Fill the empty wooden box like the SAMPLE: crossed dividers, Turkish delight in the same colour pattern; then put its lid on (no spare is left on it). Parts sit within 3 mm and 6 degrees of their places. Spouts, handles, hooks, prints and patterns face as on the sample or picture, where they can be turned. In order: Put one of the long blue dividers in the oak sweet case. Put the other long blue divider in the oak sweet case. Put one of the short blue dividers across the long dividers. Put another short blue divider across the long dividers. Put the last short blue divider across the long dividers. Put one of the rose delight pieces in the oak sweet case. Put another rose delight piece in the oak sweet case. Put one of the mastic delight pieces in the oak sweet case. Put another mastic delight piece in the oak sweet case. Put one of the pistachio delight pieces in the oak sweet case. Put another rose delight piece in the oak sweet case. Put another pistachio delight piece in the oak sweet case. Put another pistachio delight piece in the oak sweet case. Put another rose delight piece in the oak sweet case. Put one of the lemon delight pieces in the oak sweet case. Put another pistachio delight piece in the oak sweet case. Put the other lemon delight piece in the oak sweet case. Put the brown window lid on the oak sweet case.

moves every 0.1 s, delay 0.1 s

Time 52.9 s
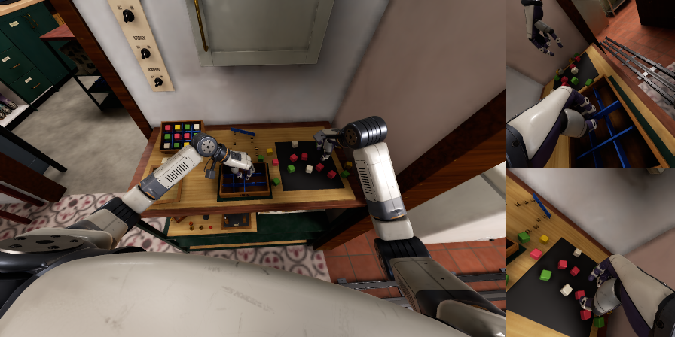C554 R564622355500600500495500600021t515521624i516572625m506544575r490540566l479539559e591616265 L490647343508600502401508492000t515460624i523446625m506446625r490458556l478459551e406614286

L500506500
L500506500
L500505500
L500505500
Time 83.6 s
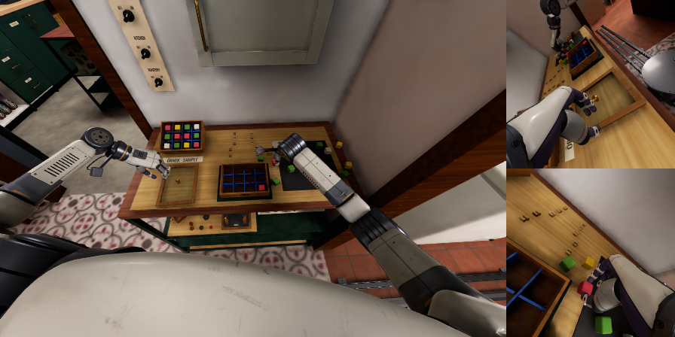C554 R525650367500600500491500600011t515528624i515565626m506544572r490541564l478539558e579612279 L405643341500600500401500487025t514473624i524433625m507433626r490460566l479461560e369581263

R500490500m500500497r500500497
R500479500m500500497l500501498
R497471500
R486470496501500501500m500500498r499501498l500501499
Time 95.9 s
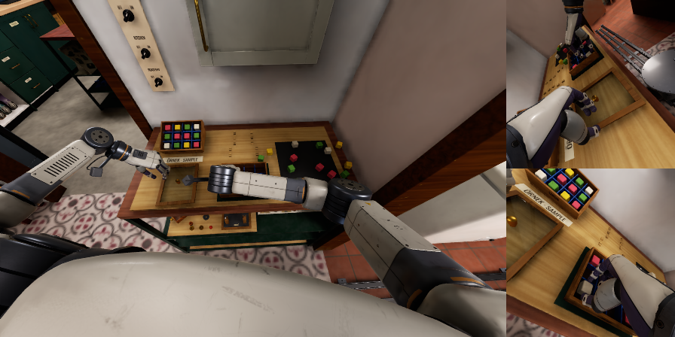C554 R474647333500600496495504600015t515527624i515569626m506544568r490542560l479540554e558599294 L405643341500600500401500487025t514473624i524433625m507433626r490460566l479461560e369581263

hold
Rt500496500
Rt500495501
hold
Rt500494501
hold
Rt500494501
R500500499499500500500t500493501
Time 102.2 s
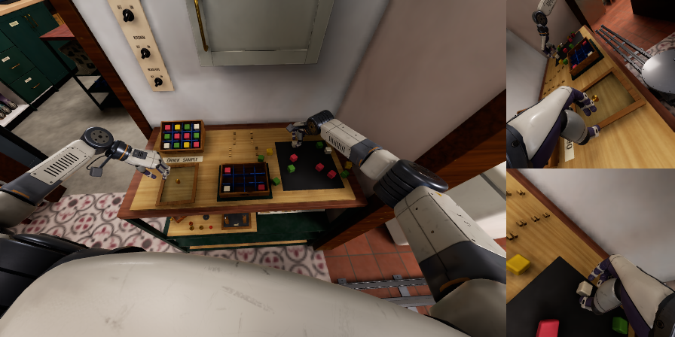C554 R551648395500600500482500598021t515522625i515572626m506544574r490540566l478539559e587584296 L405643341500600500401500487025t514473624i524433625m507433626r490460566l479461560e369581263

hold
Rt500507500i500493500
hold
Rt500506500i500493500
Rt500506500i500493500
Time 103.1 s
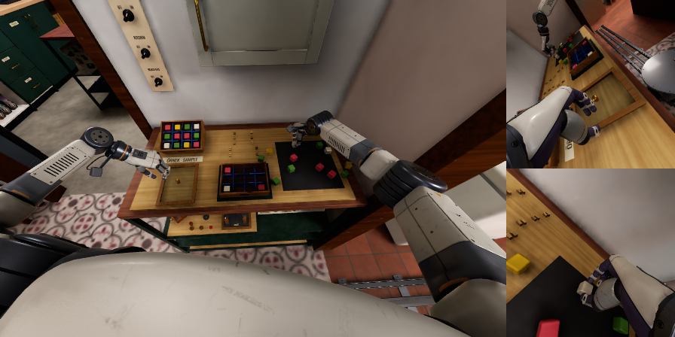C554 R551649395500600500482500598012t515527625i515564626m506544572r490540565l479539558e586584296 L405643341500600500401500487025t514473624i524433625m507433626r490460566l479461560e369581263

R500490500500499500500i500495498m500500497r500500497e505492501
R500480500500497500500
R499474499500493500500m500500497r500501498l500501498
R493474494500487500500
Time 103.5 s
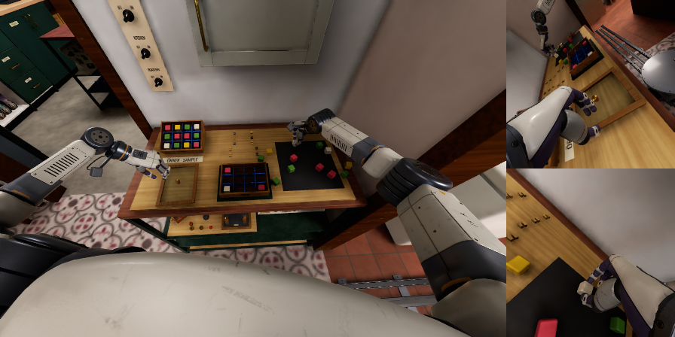C554 R551644395500600500480500598012t515528624i515565625m506544569r490540561l479539556e589581297 L405643341500600500401500487025t514473624i524433625m507433626r490460566l479461560e369581263

R487479488499483500500
R480485483499480500500
R477490481499480499500
R475494479500479499500
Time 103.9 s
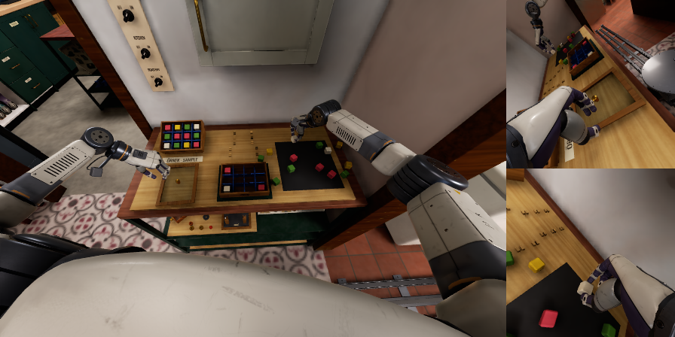C554 R546636390501600499458501591012t515528624i515565625m506544567r490541561l479540555e593579295 L405643341500600500401500487025t514473624i524433625m507433626r490460566l479461560e369581263

R474495479500480500500
R475497478499480500500
R476497479499480500500
R475498479499479500500
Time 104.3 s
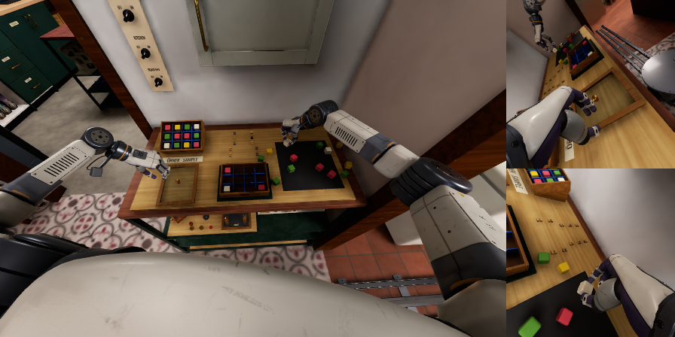C554 R536634382502600500434501576012t515528624i515565625m506544567r490541561l479540555e594580295 L405643341500600500401500487025t514473624i524433625m507433626r490460566l479461560e369581263

R474499479499479500500e496500502
R474500478499480500500
R475499478499480500500
R475499478499480500500
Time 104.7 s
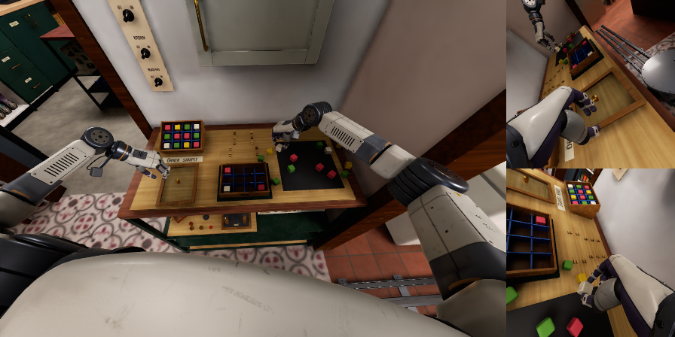C554 R526634373502600499416502554012t515528624i515565625m506544567r490541561l479540555e592581295 L405643341500600500401500487025t514473624i524433625m507433626r490460566l479461560e369581263

R475500479500480500500
R475502479500480500500
R475502478499479500500
R475503478499479499500
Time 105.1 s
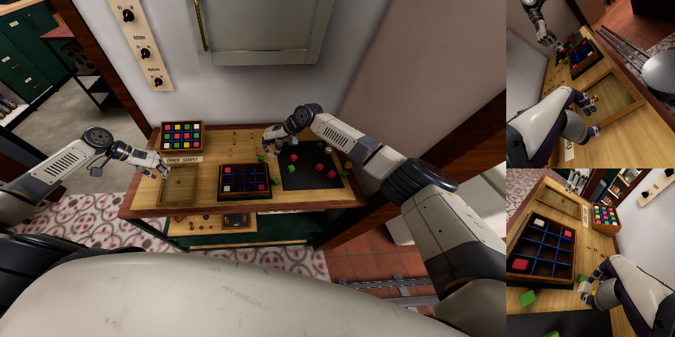C554 R516634365503600500404503529012t515528624i515565625m506544567r490541561l479540555e588583296 L405643341500600500401500487025t514473624i524433625m507433626r490460566l479461560e369581263

R476505480499480499500
R478510481500481500500
R483515485500483500500
R490522491499489500500e487506501
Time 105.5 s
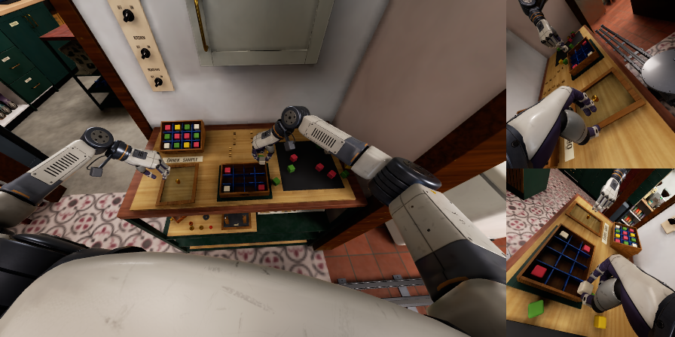C554 R507637357503600500400503503012t515528624i515565625m506544567r490541561l479540555e582585298 L405643341500600500401500487025t514473624i524433625m507433626r490460566l479461560e369581263

R496526497499494500500
R500522500
R500515500t500504499i501496499r500501499
R500507500t500501500i500499500r500500499
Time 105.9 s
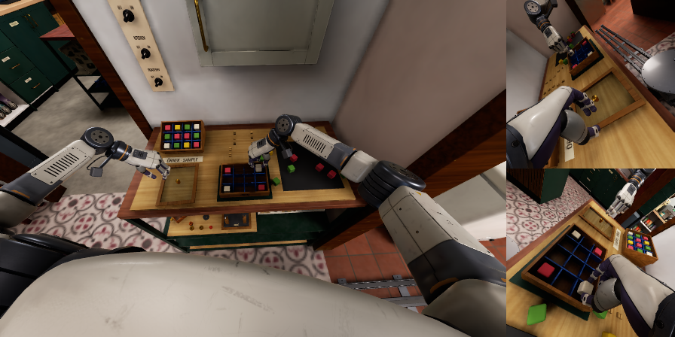C554 R505646355503600500400503494012t515528624i515565625m506544567r490541560l479540555e578588297 L405643341500600500401500487025t514473624i524433625m507433626r490460566l479461560e369581263

Rt500499500i500501500r500499500
Rt500497500i500503500r500500501
Rt500496500i500503500
Rt500497500
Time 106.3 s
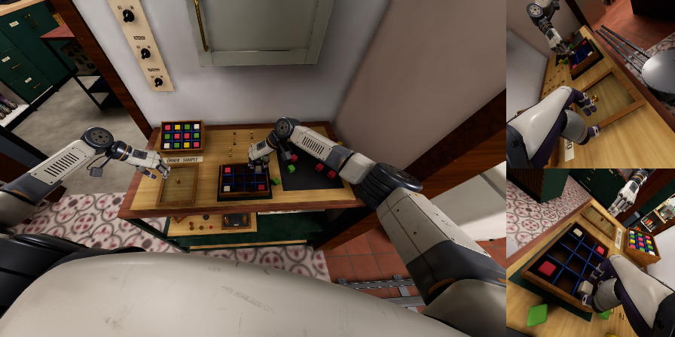C554 R505647355503600500400503495014t515526624i515567625m506544567r491541561l479540554e578588297 L405643341500600500401500487025t514473624i524433625m507433626r490460566l479461560e369581263

Rt500497500
Rt500497500
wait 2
R500498500501500496500t500496501
R500495499501500492500
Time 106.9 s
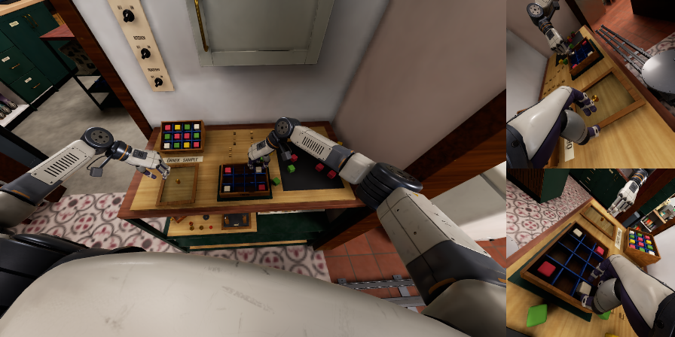C554 R505647355505600500400505495016t515525624i515569626m506544567r491541561l479540554e578587298 L405643341500600500401500487025t514473624i524433625m507433626r490460566l479461560e369581263

R499494498501500490500
R500496497500500490500t500496500
R501498497500500491500
R504499498500500491500
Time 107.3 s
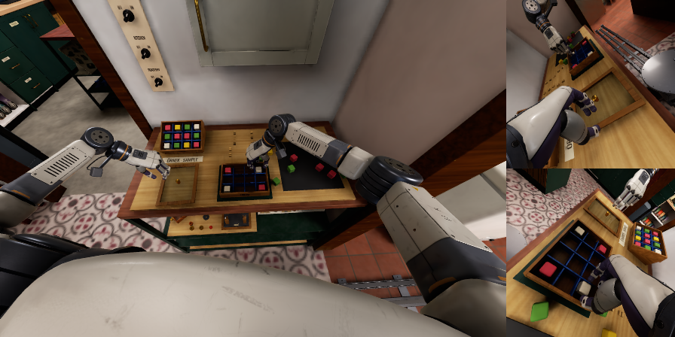C554 R506645354518598501402518495020t515522624i515569626m506544567r491541561l479540554e576584300 L405643341500600500401500487025t514473624i524433625m507433626r490460566l479461560e369581263

R506500500500500494500t500501500m500500502r500499501l500500502
R506500500500500497500t500503500i500501500m500499503r500500502
R506500500m500500505l500500503
R505500500m500499503r500500502
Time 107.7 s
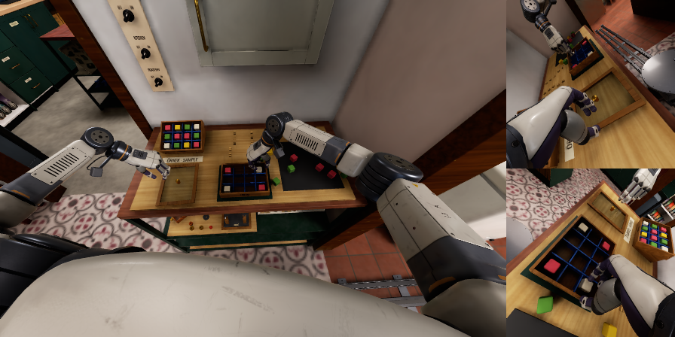C554 R508645354524597501403524495018t515523624i515570626m506543570r491541563l479540557e576582301 L405643341500600500401500487025t514473624i524433625m507433626r490460566l479461560e369581263

Rm500500502r499500502
R500500500m500500501l500499501
R499498500r500500501
R499496500i500499500
R499493500500500503500
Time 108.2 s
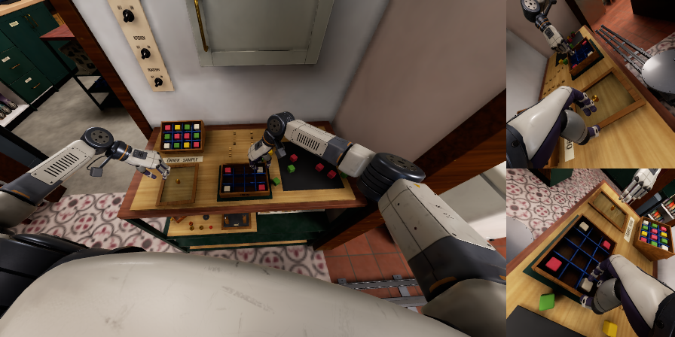C554 R509645354524597501403524495018t515524624i515570626m506543573r490541564l478539558e577582300 L405643341500600500401500487025t514473624i524433625m507433626r490460566l479461560e369581263

R500491500500500506500m500500501r500500501l501500501
R501493500500500506500
hold
Rm500501501
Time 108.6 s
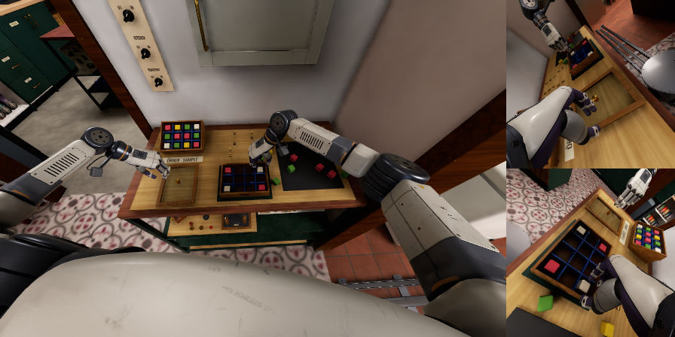C554 R508642354518598501402518495017t515524624i515569626m507543573r490541565l479539559e579583300 L405643341500600500401500487025t514473624i524433625m507433626r490460566l479461560e369581263

hold
hold
R500495505
R500490512500501500500
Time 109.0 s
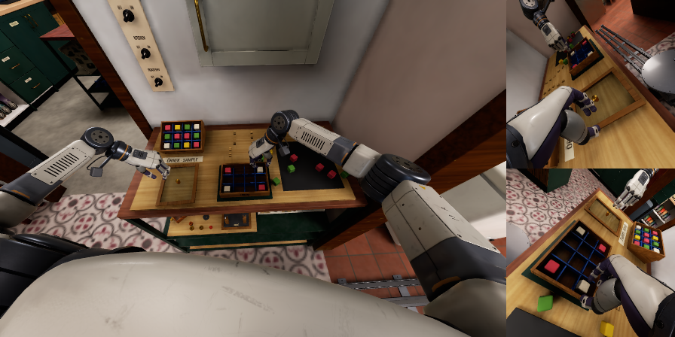C554 R509642354518598501402518495018t515524624i515569626m507544574r490541566l479539559e579582300 L405643341500600500401500487025t514473624i524433625m507433626r490460566l479461560e369581263

R501490526500506504500
R502495537500512508500t500498500i500502500
R502505541501517512500
R502514537501518512500i500502500e487508499
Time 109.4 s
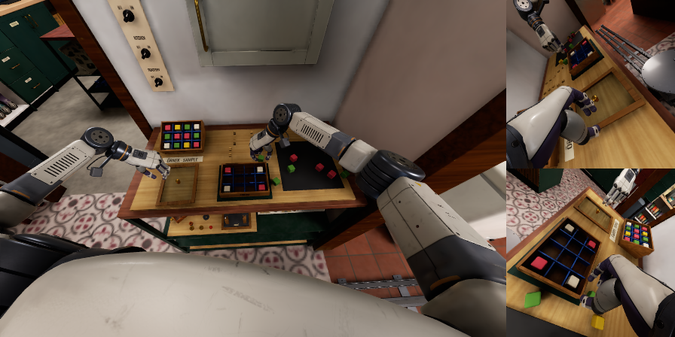C554 R509639365511599499401511505019t515523624i515570626m507544574r490541566l479539559e573582301 L405643341500600500401500487025t514473624i524433625m507433626r490460566l479461560e369581263

R502518522501513509500e492509498
R501516509501507505500e497508497
R501510501
R501505500501501500500
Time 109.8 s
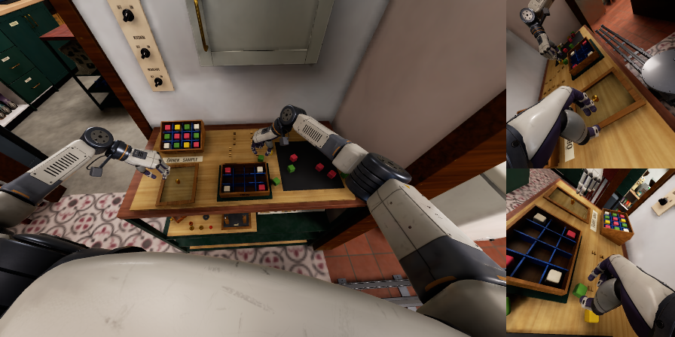C554 R509645373500600499402500521021t515522624i515572626m507544574r490541566l479539559e571585301 L405643341500600500401500487025t514473624i524433625m507433626r490460566l479461560e369581263

hold
hold
hold
hold
hold
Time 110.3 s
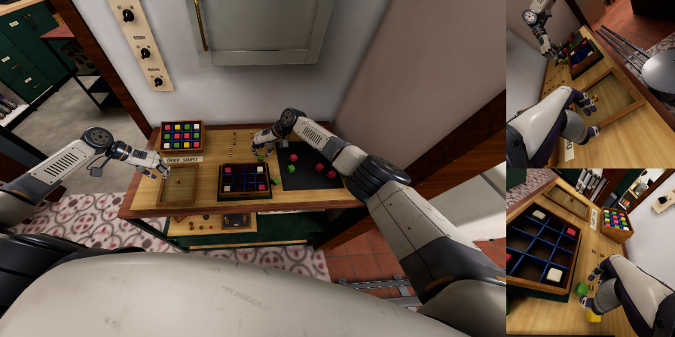C554 R509645373500600500402500521021t515522624i515572626m507544574r490541566l479539559e571585301 L405643341500600500401500487025t514473624i524433625m507433626r490460566l479461560e369581263

R500504500
R500508500500501500500
R500511499
R500510500
R500506500
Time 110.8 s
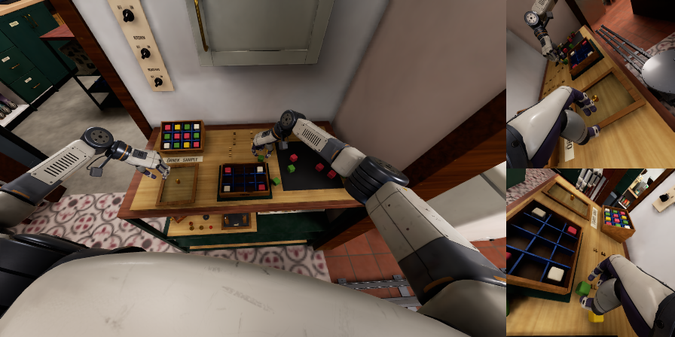C554 R509649373500600500402500522021t515522624i515572626m507544574r490541566l479539559e570586300 L405643341500600500401500487025t514473624i524433625m507433626r490460566l479461560e369581263

hold
hold
Rt500506500i500494500
hold
Rt500506500i500494500
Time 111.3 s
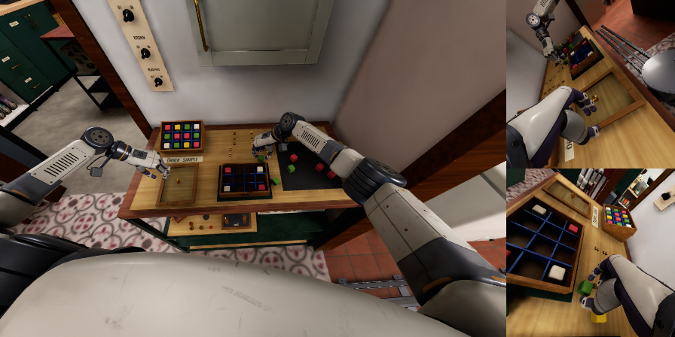C554 R509649373500600500402500522017t515525625i515569626m507544574r490541566l479539559e570587300 L405643341500600500401500487025t514473624i524433625m507433626r490460566l479461560e369581263

Rt500505500i500494500
Rt500501499i500497499
Rt501505498i501494498m500500498r500500499l500500499
R500498500m500500497r500500497l500500497
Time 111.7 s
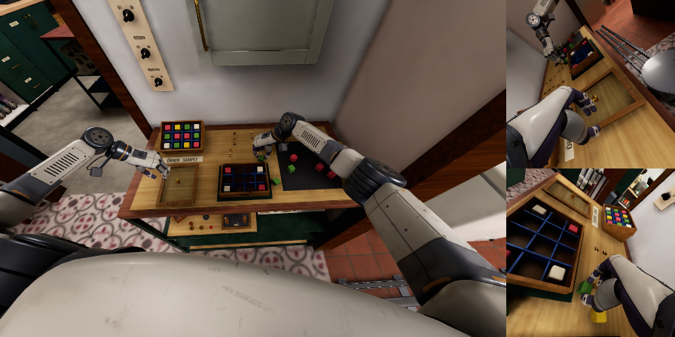C554 R509649373500600500402500522012t515527624i515565625m507544574r490541565l479539559e570587300 L405643341500600500401500487025t514473624i524433625m507433626r490460566l479461560e369581263

R500494500t500507499m500500497
R500485500500499500500t500506499i500495499m500500497r500500497
R500475500500497500500m500500497r500500497l500501498
R496468495500495500500m500500497
